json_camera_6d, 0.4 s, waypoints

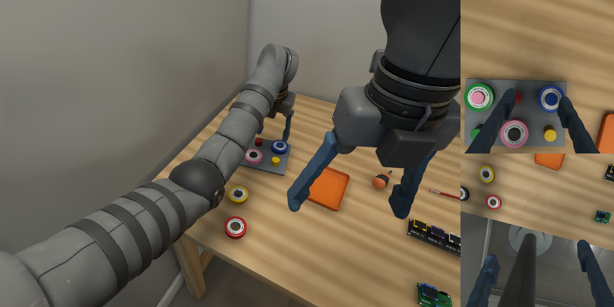R 157 65 343, 0 71 70, 100 6 -5, 124. L 132 -68 788, 10 54 84, 90 31 -31, 68. Camera 580, 0 -71 -70
{"right": {"position": [0.157, 0.065, 0.343], "rotation": [0.079, -0.700, 0.710, 0.997, 0.057, -0.054], "gripper": 0.124}, "left": {"position": [0.132, -0.068, 0.788], "rotation": [0.425, -0.785, 0.451, 0.899, 0.309, -0.310], "gripper": 0.068}}

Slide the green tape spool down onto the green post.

{"right": {"position": [0.157, 0.065, 0.343], "rotation": [0.079, -0.700, 0.710, 0.997, 0.057, -0.055], "gripper": 0.124}, "left": {"position": [0.035, -0.086, 0.815], "rotation": [0.720, -0.600, 0.348, 0.681, 0.515, -0.521], "gripper": 0.068}}
